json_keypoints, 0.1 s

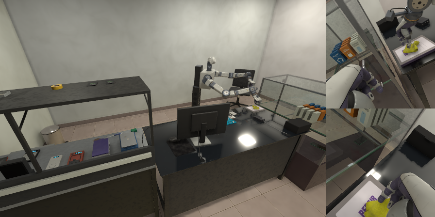R 771 -207 827, 5 20 -98, 87 -50 -6, 18, tips 15 24 124, 15 70 125, 6 43 75, -10 40 66, -22 39 60. L 664 93 938, -1 -21 -98, -76 63 -13, 21, tips 15 -21 124, 15 -72 125, 6 -43 74, -10 -40 66, -21 -40 59. Base. Camera 523 -2408 1710, -43 79 -45, 89 46 -3
{"right": {"points": [765.3, -231.2, 944.6, 754.7, -197.5, 828.4, 787.3, -216.2, 826.1], "thumb": [15.0, 23.8, 124.2], "index": [15.1, 69.6, 125.2], "middle": [6.3, 43.3, 74.5], "ring": [-9.7, 40.0, 66.4], "little": [-21.6, 39.1, 59.8]}, "left": {"points": [664.7, 118.5, 1055.6, 648.2, 106.2, 935.6, 679.6, 80.0, 941.1], "thumb": [15.3, -21.5, 124.4], "index": [15.2, -72.1, 125.2], "middle": [6.4, -43.3, 74.2], "ring": [-10.2, -40.4, 66.2], "little": [-21.3, -39.5, 59.0]}, "base": [0.0, 0.0, 0.000]}

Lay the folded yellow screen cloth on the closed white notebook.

{"right": {"points": [772.2, -225.0, 940.6, 761.7, -188.6, 825.2, 793.1, -210.2, 821.8], "thumb": [15.2, 23.5, 124.3], "index": [15.6, 70.1, 125.4], "middle": [6.1, 43.2, 74.6], "ring": [-9.7, 40.2, 66.4], "little": [-21.5, 39.1, 59.9]}, "left": {"points": [664.5, 118.3, 1055.6, 648.0, 106.0, 935.6, 679.5, 79.7, 941.0], "thumb": [15.2, -21.5, 124.5], "index": [14.6, -72.6, 125.4], "middle": [6.3, -43.3, 74.3], "ring": [-10.2, -40.6, 66.3], "little": [-21.0, -39.5, 59.1]}, "base": [0.0, -0.1, 0.000]}
